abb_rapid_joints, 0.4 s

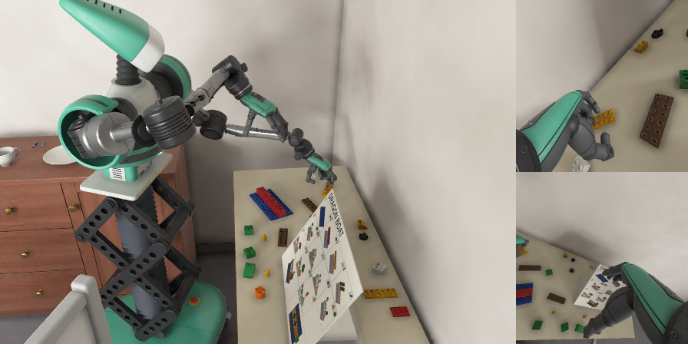R joints 114 22 -88 111 -106 92 -91, 429 41 1136, 0 0 -100, 100 0 0, 96, tips 15 -12 123, 21 106 124, 4 106 125, -13 107 122, -28 104 102. L joints 22 35 -11 75 33 -53 5, 566 392 763, -1 0 -100, -100 -7 1, 26, tips 16 -19 106, 16 -75 108, 6 -43 74, -10 -40 66, -21 -39 59. Torso joints 291. Base. Camera 719 -1123 1700, -23 84 -50, 97 25 -2
T_ROB_R: MoveAbsJ [114.4,21.7,-87.7,111.1,-106.4,92.1,-91.2], vmax, fine, tool0;
T_ROB_R: g_MoveTo 96.0;
T_ROB_R: Set_thumb [14.9,-12.0,123.1];
T_ROB_R: Set_index [21.1,105.6,124.2];
T_ROB_R: Set_middle [3.9,106.3,125.3];
T_ROB_R: Set_ring [-12.5,106.7,121.6];
T_ROB_R: Set_little [-28.1,104.4,102.2];
T_ROB_L: MoveAbsJ [22.4,34.9,-11.4,74.6,33.3,-52.5,5.2], vmax, fine, tool0;
T_ROB_L: g_MoveTo 25.6;
T_ROB_L: Set_thumb [16.3,-18.6,106.2];
T_ROB_L: Set_index [16.2,-75.2,107.6];
T_ROB_L: Set_middle [6.0,-43.3,74.2];
T_ROB_L: Set_ring [-9.8,-40.1,66.0];
T_ROB_L: Set_little [-21.4,-38.8,59.3];
Set_torso [290.5];
Set_base [0.0,0.0,0.0];

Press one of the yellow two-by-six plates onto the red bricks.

T_ROB_R: MoveAbsJ [114.4,21.7,-87.6,111.2,-106.3,92.1,-91.2], vmax, fine, tool0;
T_ROB_L: MoveAbsJ [33.6,33.8,-14.0,53.5,47.6,-45.8,-18.7], vmax, fine, tool0;
T_ROB_L: g_MoveTo 25.3;
T_ROB_L: Set_thumb [16.4,-18.1,106.3];
T_ROB_L: Set_index [16.0,-75.4,107.6];
T_ROB_L: Set_middle [5.9,-43.7,74.8];
T_ROB_L: Set_ring [-9.8,-40.1,66.1];
T_ROB_L: Set_little [-21.2,-38.7,59.2];
